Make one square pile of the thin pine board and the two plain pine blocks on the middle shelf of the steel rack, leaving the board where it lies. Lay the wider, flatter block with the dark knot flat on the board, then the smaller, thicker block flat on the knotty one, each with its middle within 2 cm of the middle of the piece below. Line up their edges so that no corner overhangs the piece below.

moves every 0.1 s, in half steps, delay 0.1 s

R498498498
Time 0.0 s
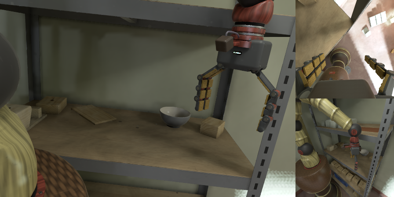C516 R551543368501600500568500427132e471416330

hold
hold
hold
R498496500
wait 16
R500496498
R500490498502498500500
R501484496502494500500
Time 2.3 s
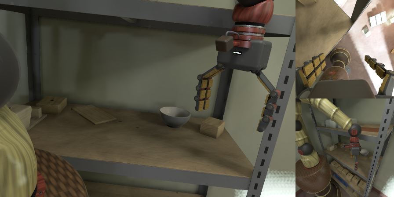C516 R551543368501600500568500427132e472416330

R503478496502492498500
R503472496504490499500
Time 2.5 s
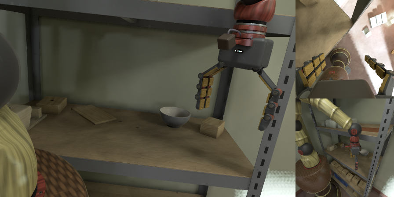C516 R551541368500600501570500428132e471416329

R503466496504488501500
R503462496504484501500
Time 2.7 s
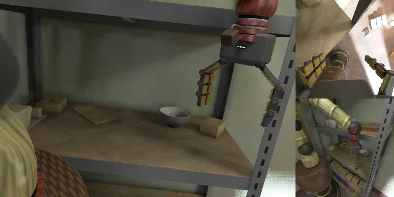C516 R552539368501600502572501431132e470415329

R503458496506482499500
R501454494508482500500
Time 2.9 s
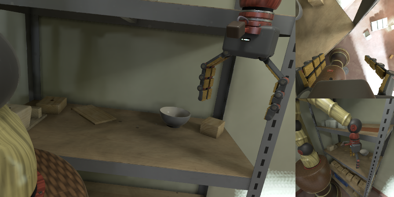C516 R552535368500600504576502435132e469415328

R499452494508480500500
R497452493506478499500
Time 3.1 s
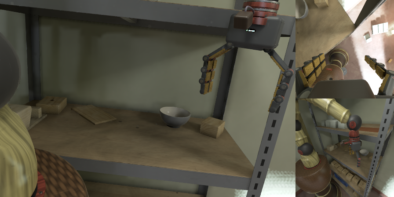C516 R553530367500600507581504441132e466414326

R497452493509476498500
R495454493509476498500
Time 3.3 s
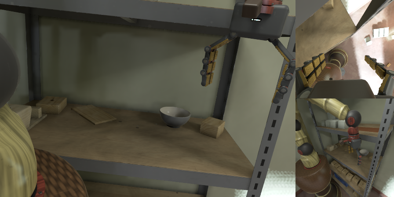C516 R552525367500600510585505448132e464413325

R491454492509476498500
R489456492509474496500
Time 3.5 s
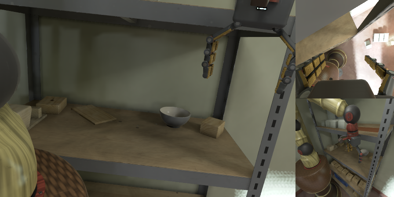C516 R552520366500599513590506457132e461412323

R487458493509474496500
R485462493507476495500
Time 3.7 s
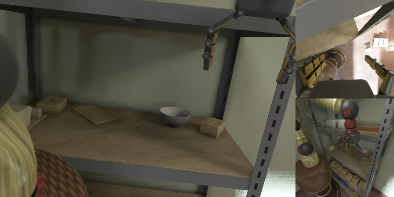C516 R551516365500599516594505466132e458411322

R487464493507478495500
R487468493507480495500
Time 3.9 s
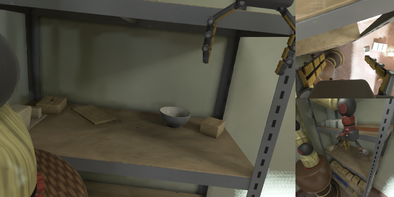C516 R550511365501598519597504476132e455411320

R489472494507482495500
R489478494505484497500
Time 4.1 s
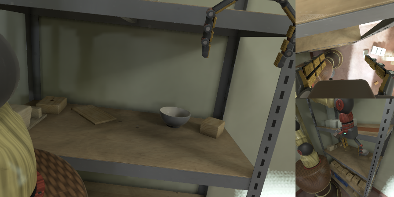C516 R548508364501598522599503484132e452410319

R489482494505486497500
R491484496505490497500
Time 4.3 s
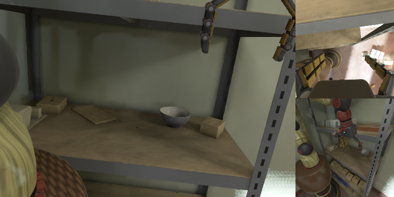C516 R547506364501597524599501490132e450410319

R493488497502492498500
hold
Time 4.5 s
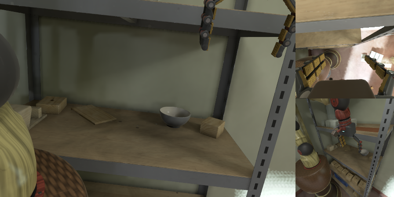C516 R547504363501597526600500494132e449410318

hold
Re493540497
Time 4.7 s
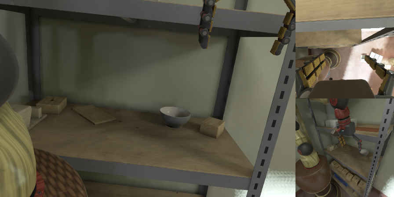C516 R546504363501597526600500496132e449410318

hold
R496496497
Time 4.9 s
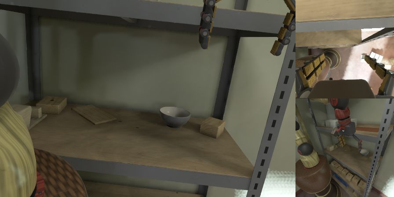C516 R546504363501597526600500496132e449410318

R495494495
Re489540496
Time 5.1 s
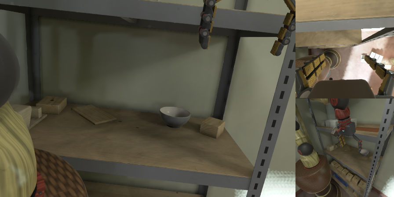C516 R546504363501597526600500496132e449410318

R496496497
hold
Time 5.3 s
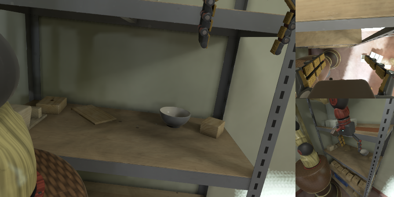C516 R546504363501597526600500496132e448410318

hold
hold
R498502498
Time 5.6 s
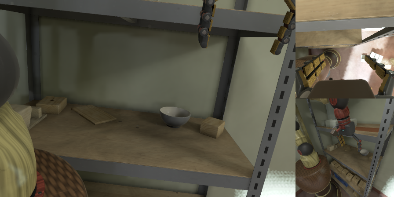C516 R546504363501597526600500496132e448410318

R498510498e504512501
R498518498e502524500
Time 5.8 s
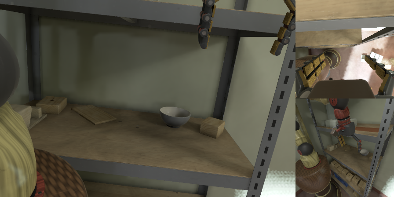C516 R546504363501597526600500496132e448410318

R498526500e502534500
R498532500e502538500
